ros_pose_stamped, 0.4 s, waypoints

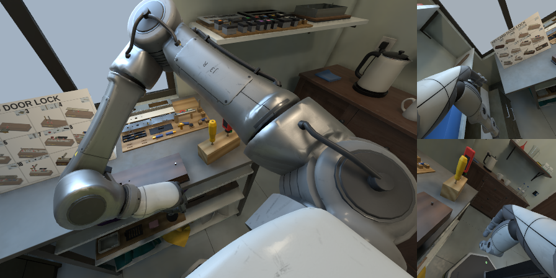R 323 -89 118, -1 -10 -100, -30 -95 10, 3, tips 16 36 134, 17 65 136, 7 47 80, -11 43 71. L 405 513 387, 0 0 -100, -100 0 0, 104, tips 9 10 133, 25 -112 135, 7 -113 135, -11 -113 131. Base. Head -39 46. Camera 116 -48 582, 54 -44 -72, -63 -78 0
right_pose: {position: {x: 0.3229, y: -0.0891, z: 0.1182}, orientation: {x: 0.987, y: -0.152, z: 0.001, w: 0.049}}
right_gripper: {position: 0.0033}
right_thumb: {thumb_x: 0.0163, thumb_y: 0.0365, thumb_z: 0.1339}
right_index: {index_x: 0.0171, index_y: 0.0648, index_z: 0.1356}
right_middle: {middle_x: 0.0072, middle_y: 0.0472, middle_z: 0.0796}
right_ring: {ring_x: -0.0107, ring_y: 0.0433, ring_z: 0.0711}
left_pose: {position: {x: 0.4047, y: 0.5135, z: 0.3867}, orientation: {x: 0.707, y: -0.707, z: 0.000, w: 0.001}}
left_gripper: {position: 0.1037}
left_thumb: {thumb_x: 0.0088, thumb_y: 0.0099, thumb_z: 0.1331}
left_index: {index_x: 0.0249, index_y: -0.1125, index_z: 0.1348}
left_middle: {middle_x: 0.0065, middle_y: -0.1126, middle_z: 0.1353}
left_ring: {ring_x: -0.0114, ring_y: -0.1133, ring_z: 0.1313}
base: {forward: 0.0000, left: 0.0000, turn_left: 0.000}
head: {pan: -0.679, tilt: 0.800}

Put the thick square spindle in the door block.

right_pose: {position: {x: 0.3280, y: -0.0941, z: 0.1184}, orientation: {x: 0.987, y: -0.152, z: 0.001, w: 0.050}}
right_gripper: {position: 0.0052}
right_thumb: {thumb_x: 0.0163, thumb_y: 0.0345, thumb_z: 0.1349}
right_index: {index_x: 0.0171, index_y: 0.0668, index_z: 0.1356}
right_middle: {middle_x: 0.0071, middle_y: 0.0474, middle_z: 0.0794}
right_ring: {ring_x: -0.0105, ring_y: 0.0434, ring_z: 0.0696}
left_pose: {position: {x: 0.4048, y: 0.5137, z: 0.3866}, orientation: {x: 0.707, y: -0.707, z: 0.000, w: 0.001}}
base: {forward: -0.0002, left: -0.0002, turn_left: 0.000}
